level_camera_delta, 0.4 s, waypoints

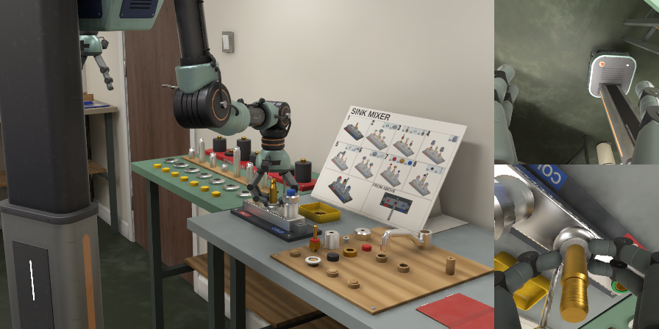R 66 484 1530, 1 100 0, -97 1 26, 24, tips 0 -23 130, 12 19 131, -12 18 130. L -475 209 1870, 0 100 0, 87 0 -50, 126, tips 0 75 145, 12 -74 147, -12 -74 147. Base. Camera 531, 0 24 97, 100 0 0

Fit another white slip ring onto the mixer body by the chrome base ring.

R500502500500500500502t500498500i500501500m500502500 L500500500 B500500500
